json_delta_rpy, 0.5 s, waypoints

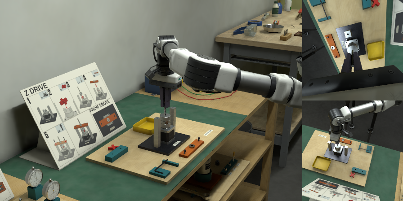R 764 -31 174, 1 -1 -100, 100 0 1, 7. Base. Camera 24 1317 761, 48 -81 -35, -86 -51 0

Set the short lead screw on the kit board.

{"arm": {"position": {"x": 20.1, "y": 7.1, "z": 31.0}, "rotation": {"roll": 0.0, "pitch": -0.1, "yaw": 0.0}, "grip": 0.00}, "base": {"forward": -0.1, "left": 0.0, "turn_left": 0.0}}
